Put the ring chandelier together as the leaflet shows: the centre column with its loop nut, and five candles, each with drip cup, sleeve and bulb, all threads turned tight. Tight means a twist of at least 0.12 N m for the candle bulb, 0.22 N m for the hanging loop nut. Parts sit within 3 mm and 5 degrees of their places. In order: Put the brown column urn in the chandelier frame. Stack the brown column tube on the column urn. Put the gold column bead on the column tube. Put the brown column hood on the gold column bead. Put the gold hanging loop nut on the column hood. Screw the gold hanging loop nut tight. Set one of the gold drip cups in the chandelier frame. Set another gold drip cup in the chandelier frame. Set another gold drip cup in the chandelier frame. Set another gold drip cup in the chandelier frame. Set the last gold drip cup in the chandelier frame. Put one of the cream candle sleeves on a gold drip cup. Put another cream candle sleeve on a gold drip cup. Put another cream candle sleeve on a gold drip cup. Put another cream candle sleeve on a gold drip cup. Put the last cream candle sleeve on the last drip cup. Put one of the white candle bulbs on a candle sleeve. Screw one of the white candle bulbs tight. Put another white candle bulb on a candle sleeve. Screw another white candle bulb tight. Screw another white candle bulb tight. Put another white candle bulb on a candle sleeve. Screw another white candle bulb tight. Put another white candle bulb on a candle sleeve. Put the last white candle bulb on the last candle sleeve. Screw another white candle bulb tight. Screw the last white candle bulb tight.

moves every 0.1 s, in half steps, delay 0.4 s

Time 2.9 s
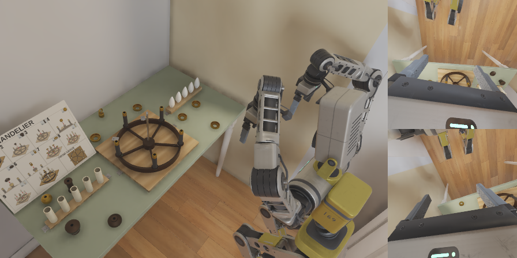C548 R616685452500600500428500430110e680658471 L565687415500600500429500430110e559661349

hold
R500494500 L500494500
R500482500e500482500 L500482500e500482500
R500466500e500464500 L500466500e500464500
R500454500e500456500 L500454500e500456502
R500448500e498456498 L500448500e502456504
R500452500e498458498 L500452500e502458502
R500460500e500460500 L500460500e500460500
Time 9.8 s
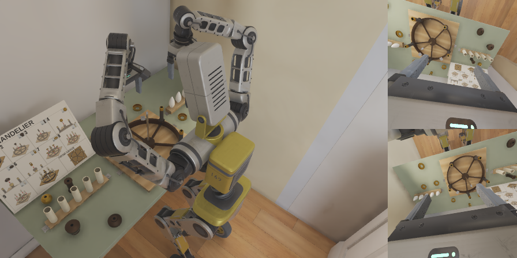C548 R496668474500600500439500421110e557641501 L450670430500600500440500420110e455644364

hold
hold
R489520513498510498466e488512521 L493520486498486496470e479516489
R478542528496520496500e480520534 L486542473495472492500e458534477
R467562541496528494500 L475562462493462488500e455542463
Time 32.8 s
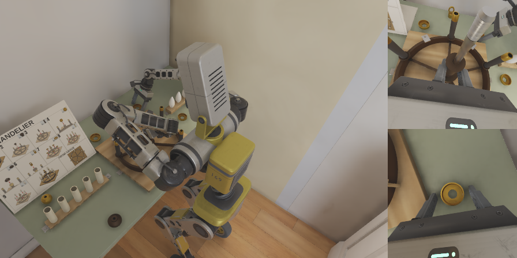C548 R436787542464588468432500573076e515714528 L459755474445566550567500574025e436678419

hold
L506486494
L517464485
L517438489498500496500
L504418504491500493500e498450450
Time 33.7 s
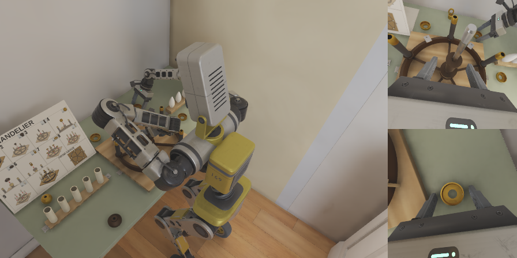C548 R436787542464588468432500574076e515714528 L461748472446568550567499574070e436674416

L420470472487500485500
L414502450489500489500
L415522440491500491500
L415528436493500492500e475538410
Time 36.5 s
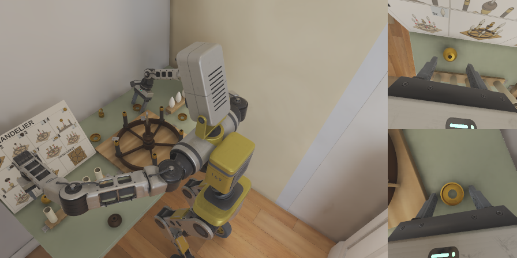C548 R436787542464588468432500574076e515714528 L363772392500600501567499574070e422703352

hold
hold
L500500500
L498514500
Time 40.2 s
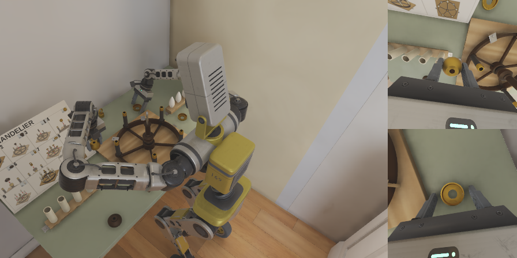C548 R436787542464588468432500573076e515715528 L412742435500600500567500574043e422686364

L578456556e521458563
L579460560e523464567
L579464562e527468572
L579466562e533468572
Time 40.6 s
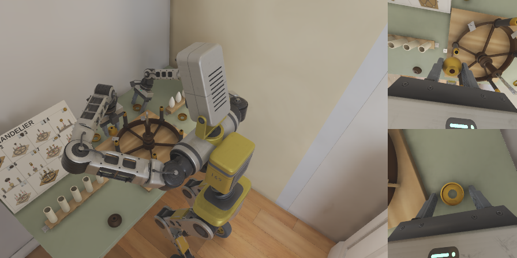C548 R436787542464588468432500574076e515714528 L429730447500600500567500574043e423678375

L577472561
L568480555
L541498535
L515514513
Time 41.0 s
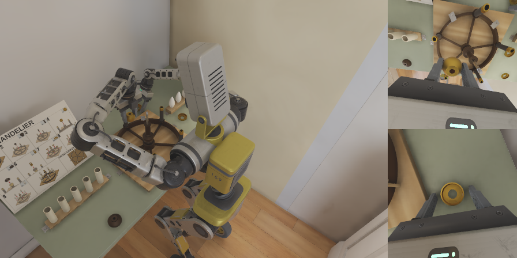C548 R436787542464588468432500574076e515714528 L447721460500600500567500574043e428669391

L502518502
L500512500
L500506500
L498504500
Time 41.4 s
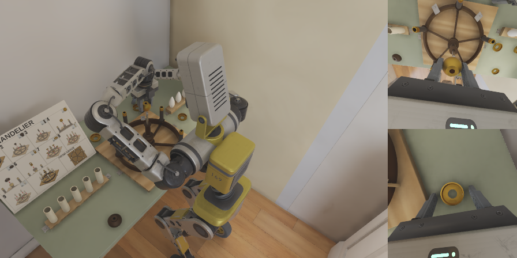C548 R436787542464588468432500574076e515714528 L461717472500600500567501574043e435665404

hold
hold
hold
L500502498
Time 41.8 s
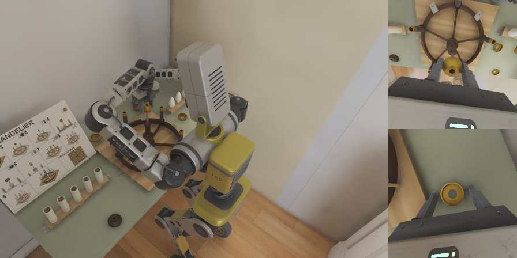C548 R436787542464588468432500574076e515714528 L461720472500600500567500574043e435666405

L500506498
L500510500
L500512500
L500512500
L500512500
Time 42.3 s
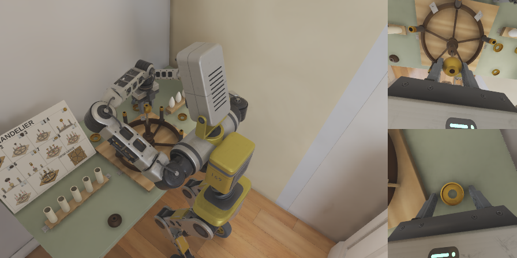C548 R436787542464588468432500574076e515714528 L461721472500600500567500574043e435667405

hold
L500502500
hold
hold
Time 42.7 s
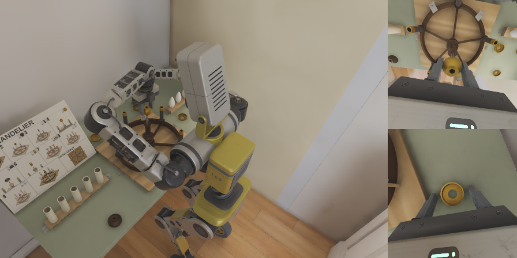C548 R436787542464588468432500574076e515714528 L461724472500600500567500574043e434668405

L500520500
L500544500
L500562500
L500566500
L500554500
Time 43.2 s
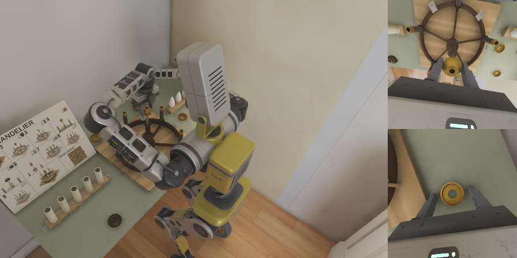C548 R436787542464588468432500574076e515714528 L461725472500600500567500574043e434668405

L500536500
L502516500
hold
L500502500
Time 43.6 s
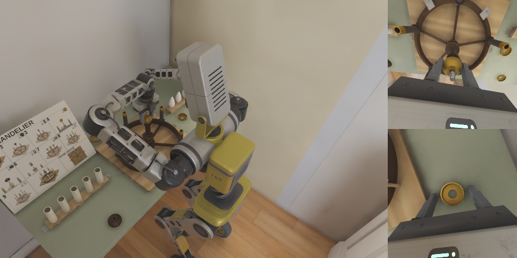C548 R436787542464588468432500574076e515714528 L461738472500600500567500574043e431673407

hold
L500502500500500500537
hold
hold
hold
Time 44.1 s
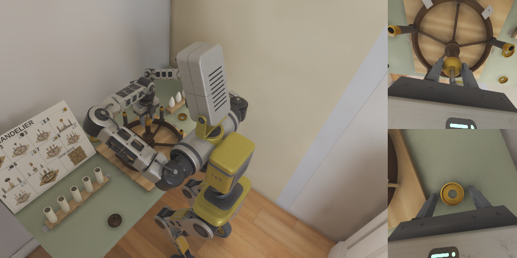C548 R436787542464588468432500574076e515714528 L461742472500600500567500574043e431675407

L500496498
L504476494
L507464485
L517500463
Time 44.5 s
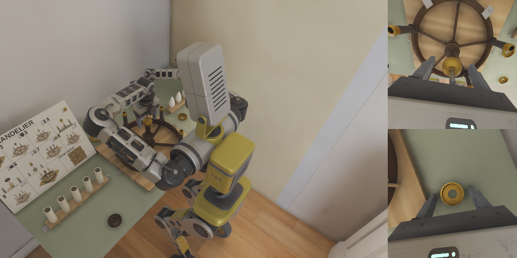C548 R436787542464588468432500574076e515714528 L461742472500600500567500574080e431675407

L522546438e486500467
L498556422
L470546414
L451540411
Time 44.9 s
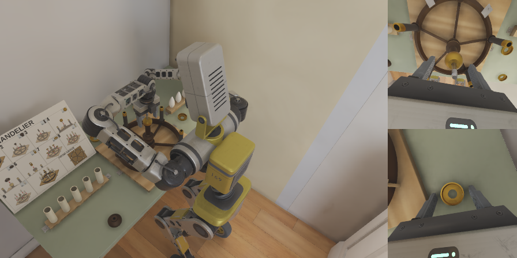C548 R436787542464588468432500574076e515714528 L462737469500600500567500574080e431673406

L446538414
L444536414
L442534414e492532392
L442534414e502534392
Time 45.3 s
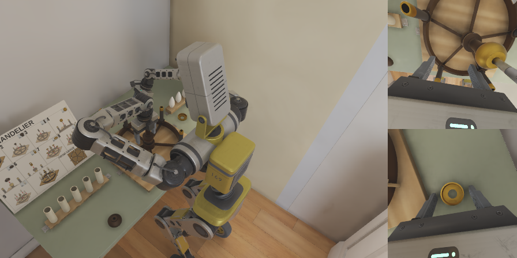C548 R436787542464588468432500574076e515714528 L460749452500600500567500574080e426675394

L444534414e512540393
L444536414
L442534414
L443534412
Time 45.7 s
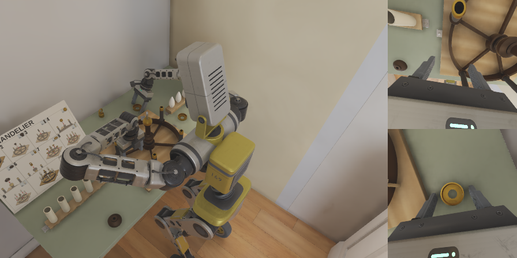C548 R436787542464588468432500574076e515714528 L447757432500600501567499574080e422682370

L449534411
L465530404
L483524399
L508514397e598564411
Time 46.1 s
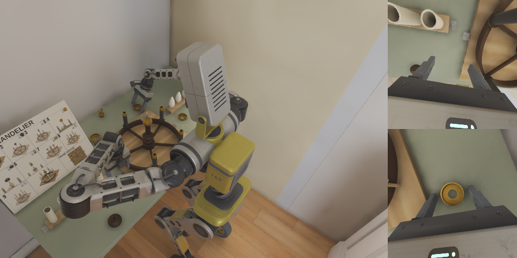C548 R436787542464588468432500574076e515714528 L434764413500600501567499574080e426693346

L529508398e617560421
L539510403
L538514419
L525524452
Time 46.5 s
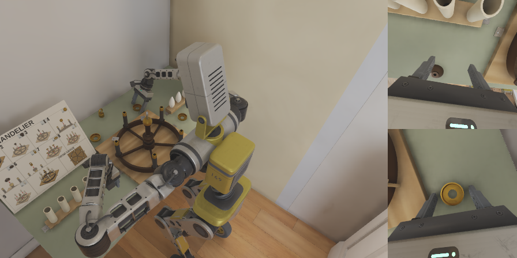C548 R436787542464588468432500574076e515714528 L429771392500600501567499574080e441707324

L509532483
L500524498e502504500
hold
hold
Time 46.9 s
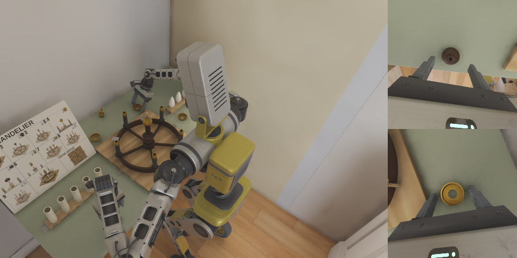C548 R436787542464588468432500573076e515715528 L437773373500600501567500574080e468719309

L500500500
hold
hold
L498524502
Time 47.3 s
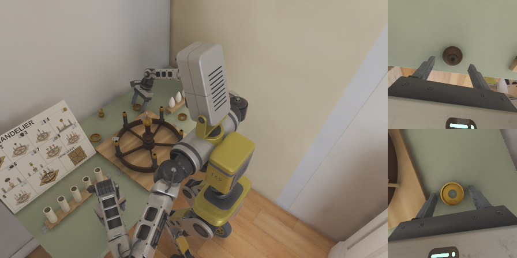C548 R436787542464588468432500574076e515714528 L437777372500600500567500574080e471720308

L498546502
L498548500e480478503
L500538500e478472504
L500522500e488486503
Le498496500
hold
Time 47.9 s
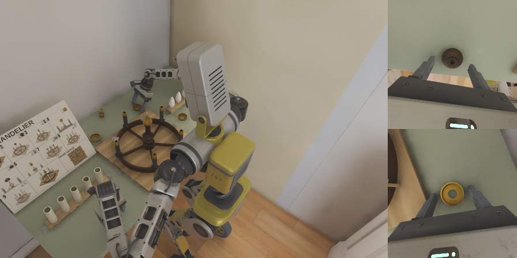C548 R436787542464588468432500574076e515714528 L437783372500600500567500574080e469718309

hold
L500500502500500500460
L500500500500500500460
L500500500500500500460
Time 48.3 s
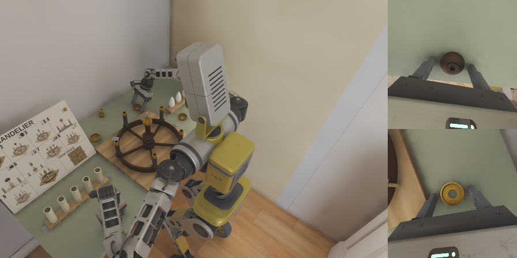C548 R436787542464588468432500574076e515714528 L437788372500600500567500574080e467715309

L500500500500500500490
L498496502500500500490
L496474504500500500490
L493448511500502500500
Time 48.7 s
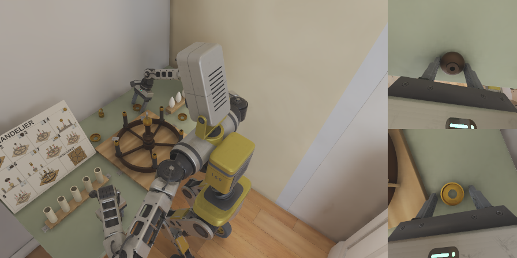C548 R436787542464588468432500574076e515714528 L437788372500600500567500574057e466715309

L482432529500506500500
L469424546500510500500
L470424558500510500500
L481426566500510500500
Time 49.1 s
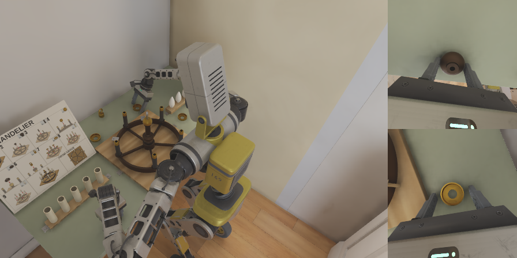C548 R436787542464588468432500574076e515714528 L436786373500600500567500574057e466715309

L499432572500508500500
L514438579
L524444582500504500500
L530450584e430446579
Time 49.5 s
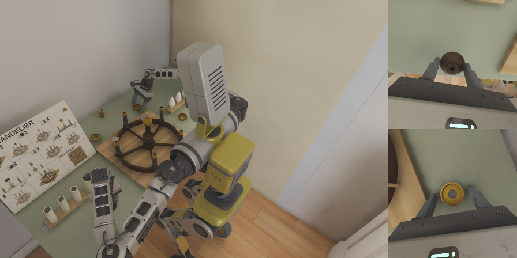C548 R436787542464588468432500574076e515714528 L431770382500600500571500570057e456713314

L530452584
L530450584502502500500
L532450586502504498500
L532450586500504498500
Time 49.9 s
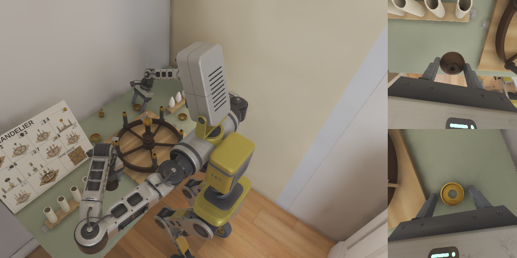C548 R436787542464588468432500574076e515714528 L433755399499600500575501567057e438705327

L532450584e479444598
L532450584502504500500e491444595
L532452586502504500500
L532456586500504500500
